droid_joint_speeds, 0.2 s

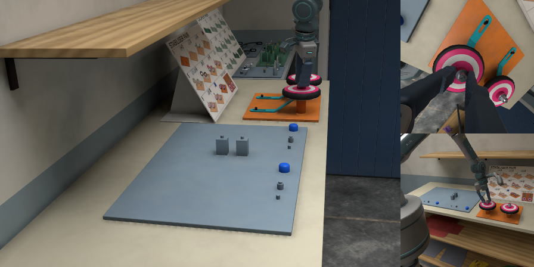R joints 60 48 102 -25 19 144, 305 -542 120, -1 -25 -97, -2 -97 25, 25. Torso joints 320. Base. Camera 818 1022 536, -10 -93 -34, -99 13 -5

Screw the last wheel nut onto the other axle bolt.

[0.11, -0.02, 0.07, 0.79, -0.26, -2.03, 0.73, 0.000, 0.000, 0.000, 0.00]
